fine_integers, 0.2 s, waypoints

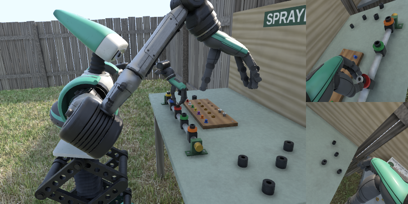R 452 -398 356, 1 0 -100, 100 0 1, 96, tips 15 -12 123, 21 106 124, 4 106 125, -13 107 122, -28 104 102. L 463 199 120, -6 -2 -100, -80 60 4, 14, tips 15 -30 124, 24 -61 125, 6 -59 125, -10 -41 59, -22 -40 54. Base. Camera 217 -890 485, 9 95 -31, 99 -11 -5
45225,-39779,35574,22152,22179,38,9600,1495,-1206,12305,2111,10567,12423,395,10634,12532,-1254,10671,12162,-2815,10437,10222,46279,19905,11951,13701,-27560,-174,1448,1497,-3033,12444,2405,-6096,12539,641,-5866,12513,-971,-4149,5943,-2159,-4041,5371,0,0,0

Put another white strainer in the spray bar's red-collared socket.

45245,-39763,35577,22152,22178,34,9600,1492,-1200,12307,2112,10562,12425,393,10631,12533,-1256,10666,12164,-2815,10434,10224,46236,19923,11814,13688,-27533,-199,1451,1498,-2941,12441,2407,-6100,12542,641,-5866,12514,-978,-4160,5984,-2107,-4058,5432,5,12,-1
